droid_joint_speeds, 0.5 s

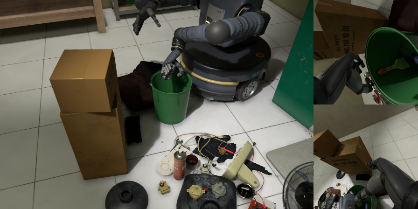R joints 69 46 -46 135 -125 90 -50, 486 -82 470, 29 77 -57, 83 -49 -25, 96, tips 15 -12 123, 21 106 124, 4 106 125, -13 107 122, -28 104 102. L joints 104 15 -117 120 57 -103 77, 461 126 277, 6 71 -71, -98 19 10, 21, tips 17 -22 107, 17 -72 107, 6 -43 74, -10 -40 66, -22 -39 60. Torso joints 7. Camera 1091 969 1064, -39 -63 -67, -84 54 -2

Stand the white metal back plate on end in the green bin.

[0.00, 0.00, 0.00, 0.00, 0.00, 0.00, 0.00, 0.00, 0.000, 0.000, 0.000, 0.000, 0.000, 0.000, 0.000, 0.000, 0.000, 0.000, 0.000, 0.000, 0.000, 0.000, 0.000, 0.00, 0.00, 0.00, 0.00, 0.00, 0.00, 0.00, 0.40, 0.001, 0.057, 0.035, -0.004, -0.058, 0.034, 0.000, 0.000, 0.000, 0.000, 0.000, 0.000, 0.000, 0.000, 0.000, 0.000]
